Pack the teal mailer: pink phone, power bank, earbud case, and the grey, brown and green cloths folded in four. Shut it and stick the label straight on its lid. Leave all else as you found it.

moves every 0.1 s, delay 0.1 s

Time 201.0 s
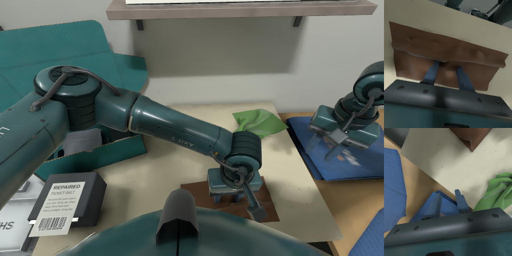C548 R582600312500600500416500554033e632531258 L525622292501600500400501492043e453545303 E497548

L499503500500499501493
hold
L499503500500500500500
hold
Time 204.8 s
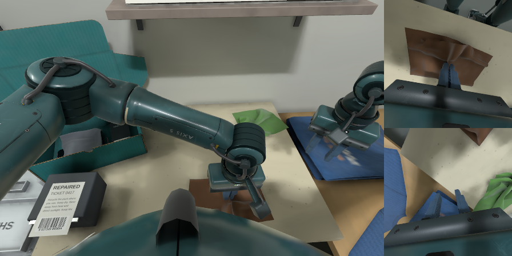C548 R582600312500600500416500554033e632531258 L525614292501600500400501492003e452541304 E497548

L500482500
L500483500
L500483501
L500483500
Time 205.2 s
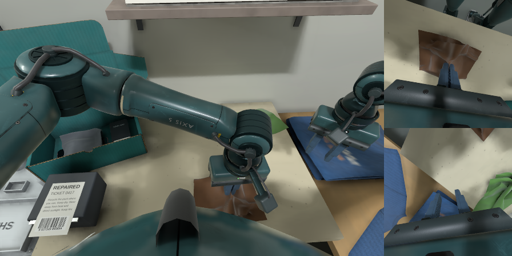C548 R582600312500600500416500554033e632531258 L525607292500600500400500491003e452537304 E497548

L499483500
L498483501
L497483502
L496482504
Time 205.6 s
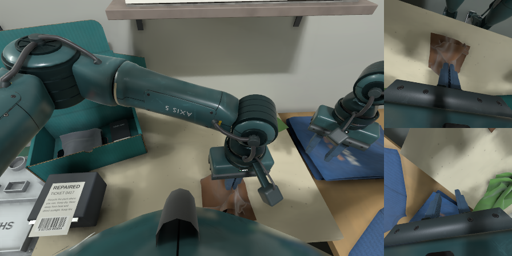C548 R582600312500600500416500554033e632531258 L524600292500600500400500491003e450533304 E497548

L495482504500499500500
L494482506
L493482506
L492481507500499500500
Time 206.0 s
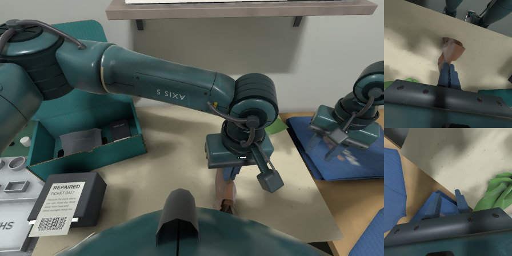C548 R582600312500600500416500554033e632531258 L521592295500600500400500490003e447529304 E497548

L492482507
L494485505500499501500
L496490504
L498494502
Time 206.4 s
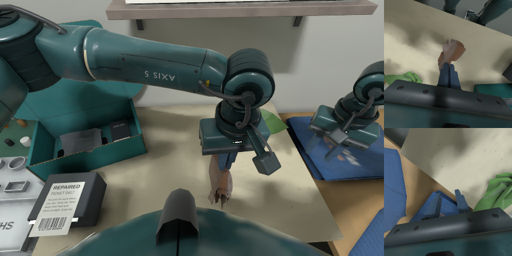C548 R582600312500600500416500554033e632531258 L519586297499600500401499489003e444526304 E497548

L499498501
hold
hold
hold
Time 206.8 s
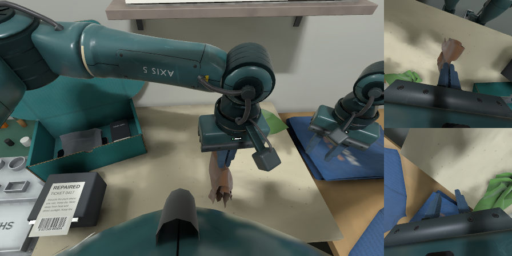C548 R582600312500600500416500554033e632531258 L518585297499600500401499489003e444525304 E497548

hold
hold
hold
hold
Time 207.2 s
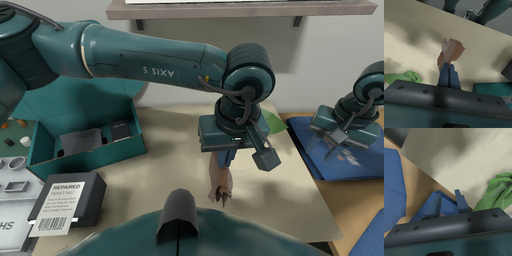C548 R582600312500600500416500554033e632531258 L519585297499600500401499489003e444525304 E497548

hold
hold
hold
hold
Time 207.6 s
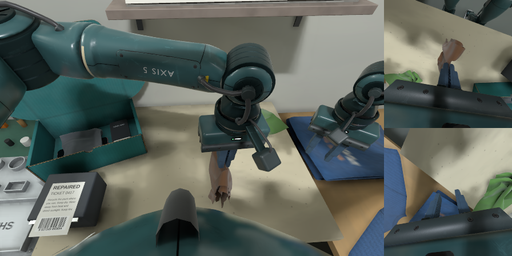C548 R582600312500600500416500554033e632531258 L519585297499600500401499489003e444525304 E497548

hold
hold
hold
hold
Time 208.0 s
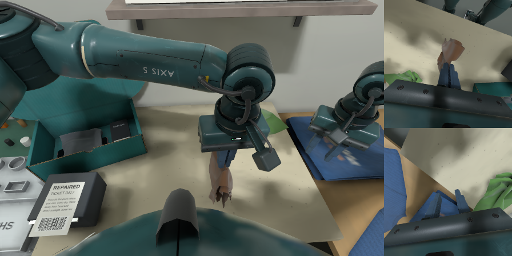C548 R582600312500600500416500554033e632531258 L519585297499600500401499489003e444525304 E497548

hold
hold
hold
hold
L493495502500499499500
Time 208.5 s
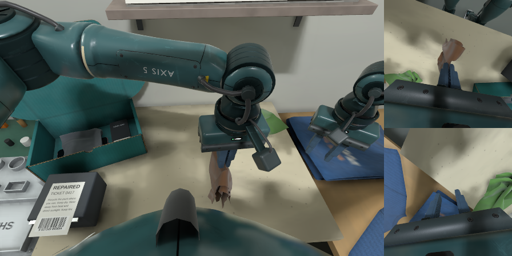C548 R582600312500600500416500554033e632531258 L519585297499600500401499489003e444525304 E497548

L486489504
L477481507500498500500
L471477508500498500500
L468475509499498500500
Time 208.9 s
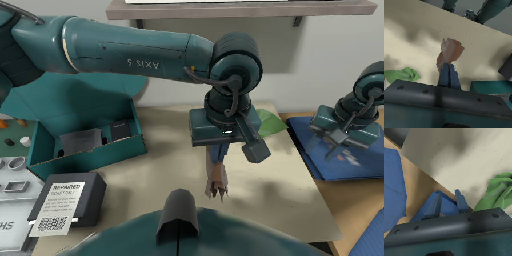C548 R582600312500600500416500554033e632531258 L512580299500600500401500487003e435522303 E497548

L467476509499498500500
L467479510500498500500
L466483511500497500500
L464488512
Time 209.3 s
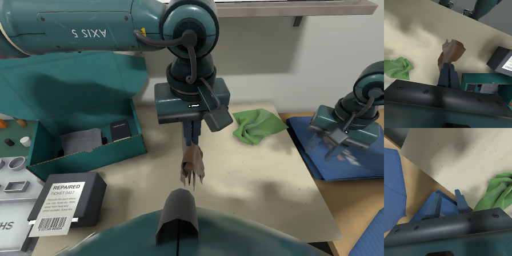C548 R582600312500600500416500554033e632531258 L498571303501600500401501484003e420519299 E497548

L462492512500497501500
L461496512500497501500
L461498513500497500500
L461500514500497500500e468501482
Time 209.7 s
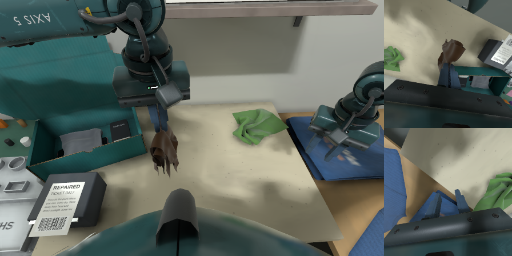C548 R582600312500600500416500554033e632531258 L484568308501600500402501480003e410520295 E497548

L460500514500497500500e470502481
L460500513500497501500
L460500513500497501500
L460500514500497500500
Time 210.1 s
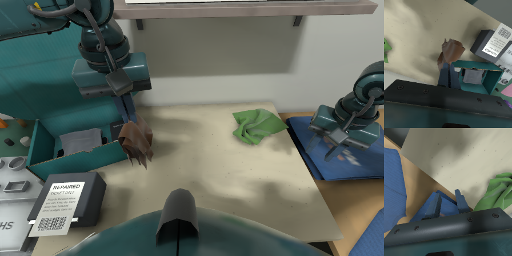C548 R582600312500600500416500554033e632531258 L468567313501600500403501476003e397521287 E497548

L460500514500497500500
L460500513500497500500
L460500513500497501500
L460501513500497501500
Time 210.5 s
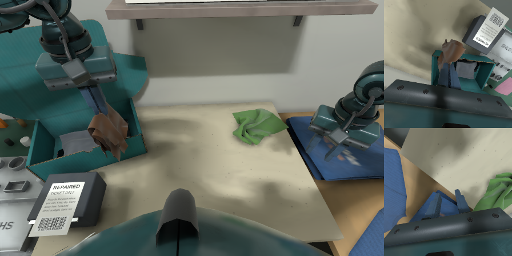C548 R582600312500600500416500554033e632531258 L449567320501600500404501472003e386524277 E497548

L460501514500497500500
L460500514500497500500e488502485
L461500513500497500500e490499486
L461500513500497501500
